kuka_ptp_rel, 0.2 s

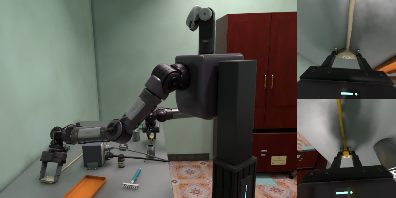R joints 32 7 -57 76 -6 -90 97, 549 -33 17, 38 -32 -87, 65 76 0, 32. L joints 22 35 6 52 15 -90 91, 424 656 18, -32 39 -86, -77 -63 0, 69. Torso joints 775. Base. Camera -634 818 566, 80 -57 -19, -58 -81 -3

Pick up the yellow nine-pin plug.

R: PTP_REL {A1 -0.25, A2 0.00, A3 -0.69, A4 0.03, A5 5.37, A6 0.11, A7 -4.61}
R: GRIP(21.9)
L: PTP_REL {A1 -0.26, A2 0.12, A3 0.12, A4 0.69, A5 0.05, A6 -0.51, A7 -0.11}
L: GRIP(59.0)
SET_torso({t1 0.8})
